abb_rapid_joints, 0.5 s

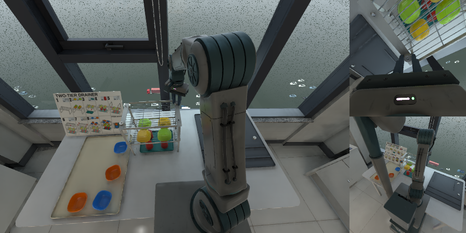R joints -20 21 -10 100 4 59 38, 539 103 300, 0 0 -100, 48 87 0, 21. Torso joints 531. Base. Camera 1 146 790, 66 -4 -75, -6 -100 0
MoveAbsJ [-20.2,21.3,-10.0,100.3,3.9,58.8,37.7], vmax, fine, tool0;
g_MoveTo 20.5;
Set_torso [531.1];
Set_base [0.0,0.0,0.0];

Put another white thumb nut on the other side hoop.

MoveAbsJ [-30.7,22.5,-23.4,100.3,9.3,59.2,102.5], vmax, fine, tool0;
g_MoveTo 0.0;
Set_base [0.1,0.0,0.0];
